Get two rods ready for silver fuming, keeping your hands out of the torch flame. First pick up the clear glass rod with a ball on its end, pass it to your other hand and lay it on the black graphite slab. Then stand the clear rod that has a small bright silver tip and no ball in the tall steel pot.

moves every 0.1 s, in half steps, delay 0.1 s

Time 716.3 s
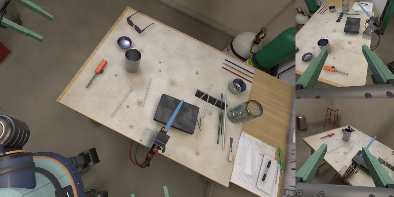C568 R520629229483526595596483522080e515678148 L436615346584553489490496401080e357631307

hold
R488502510494502502500 L508506502498498502500
R470506526486502502500 L518514504494494506500
R452514544478504504500 L530524506488492510500
R438520558470506504500 L542534508484488514500
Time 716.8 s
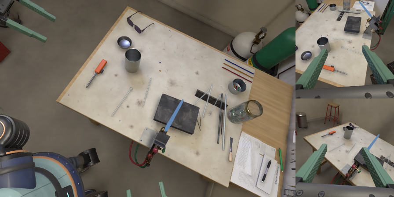C568 R516630232483533593597486522080e516676149 L439617346583555490493493401080e357630308

R434528566466510504500e534448560 L548540508482486516500
R434534568464510504500e528448576 L550542510482484516500
R438538568466510504500 L550542508482484518500
R442542572468512504500 L552544508480484520500
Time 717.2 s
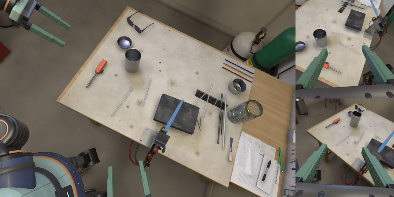C568 R502637247488555583598495518080e523666161 L449625348576564490505479402080e360626311

R450548572472514502500 L552546506480482518500
R454556572472514502500 L554548506478480518500
R460560570476514502500 L554548504478480520500
R466564570478514500500e472492572 L552548504478482522500
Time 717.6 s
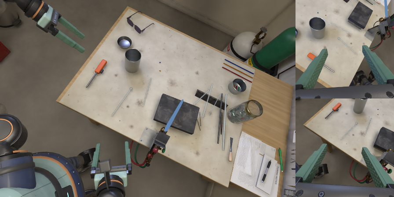C568 R491648262494571570600499509080e523657178 L461635349568573489522465409080e366621317

R472568570482516500500 L550548504480482522500
R478572568486516500500 L550548502480480520500
R486576566490516498500 L550550500480480520500
R494580564494518498500 L548550500478480520500
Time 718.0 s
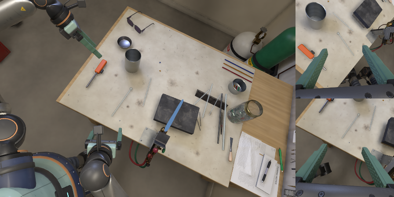C568 R485663277502580560600499497080e517656192 L472646350557581485540457419080e377620325

R500584562496518498500 L546550498478480522500
R504584558500516500500e478514520 L544548496480480522500
R510586556504516500500e484512512 L544548496482480520500
R516588554506518500500e484516510 L542548494482480520500
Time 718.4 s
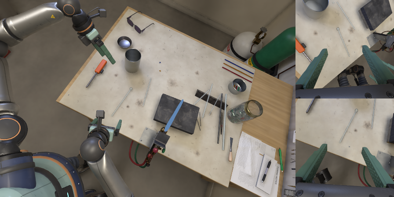C568 R485681291511581557599498484080e511659199 L482657349546586479559453434080e391627333

R522590548506516500500e488512508 L540548492482480520500
R526592544508516500500e484520506 L540550492482480520500
R528588538510514500500 L538550490482480520500
R526588532510512502500 L536552488482480520500
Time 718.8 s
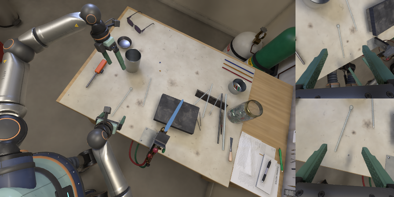C568 R489700301519579559596498472080e508662201 L491668348536589473575455451080e406638337

R520572522508508502500 L530546488484482518500
R512550510504504500500 L522538488488486514500
R506526504502502500500 L512522492494490510500
L504510496498496504500
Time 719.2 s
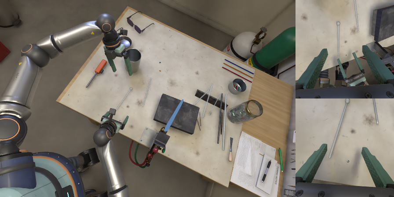C568 R493714305522576561594500467080e503668201 L497677345528590467585460465080e417643338

R500502500
hold
hold
R498502500
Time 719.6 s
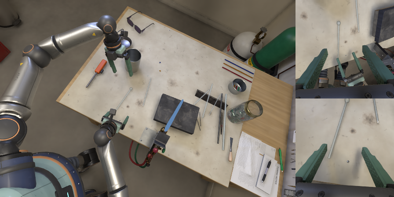C568 R493714305521576561594500467080e503669201 L497677345528590467586461466080e418644338

R496506502
R494508504
R494508504500502500500
R494506504
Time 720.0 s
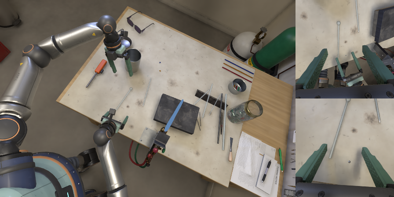C568 R492715306522576561594500467080e502669201 L497677345528590467586461466080e417644338

R496508504
R498510504
R498510502
R498510500
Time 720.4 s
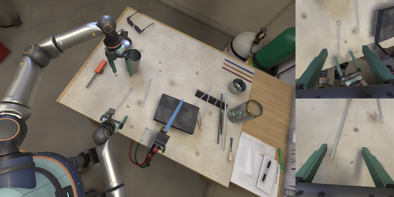C568 R491717307522576561594500466080e501670202 L497677345528590467586461466080e417644338

R500510500
R502510500
R500512498
R500512498
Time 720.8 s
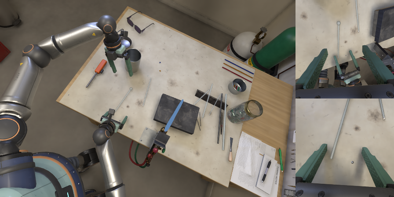C568 R491719307522576561594500466080e500671202 L497677345528590467586461466080e417644338

R500500500
hold
hold
hold
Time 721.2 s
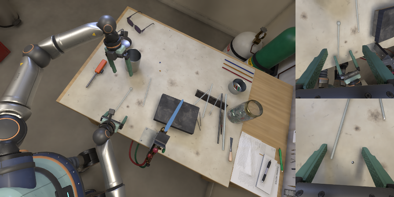C568 R491719307522576561594501466080e500671202 L497677345528590467586461466080e417644338

hold
hold
R500500498500500500486
hold
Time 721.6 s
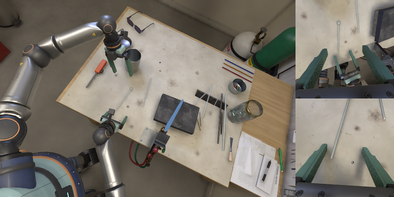C568 R491719307522576561594500466080e500671202 L497677345528590467586461466080e417644338

hold
R500502500
R500502500500500498460
R500502500500500498460
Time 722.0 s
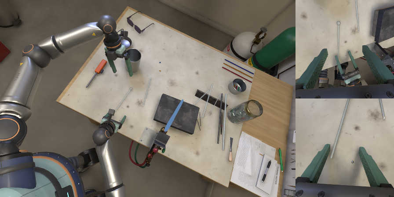C568 R491719307522576561594500466062e500671202 L497677345528590467586461466080e417644338

R502502500500500500460
R504502500500500500460
R504502500498500500461
hold
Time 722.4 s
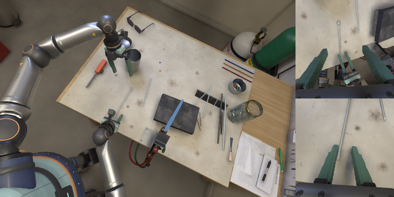C568 R491719307522576561594500466026e500671202 L497677345528590467586461466080e417644338

hold
hold
hold
hold
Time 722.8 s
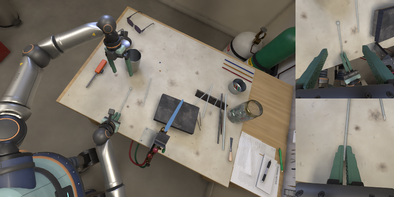C568 R491719307522576561594500466005e500671202 L497677345528590467586461466080e417644338

hold
hold
R504478498502498498500 L512508500500496500489
R508458494504494496500 L526516498498492500472
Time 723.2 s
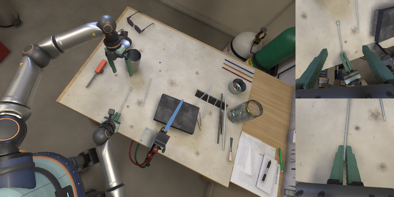C568 R491719306522576561594500466005e500671202 L497677345528590467586461466080e417644338

R518456492508484494500 L540526490494484504500
R530464488512476492500 L544530486490476508465
R540458490512472490500 L524524480488476516500
R542446492512472490500 L498516478488480520500
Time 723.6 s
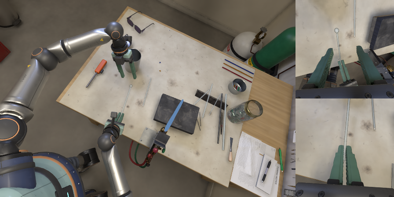C568 R496710304517571568598497479005e507668197 L505683343529589466591463480049e423647337

R534448496510478492500 L484516480490488516500
R522462500506488496500 L484520484492496512500
R510480502502494498500 L490514492
L498506496
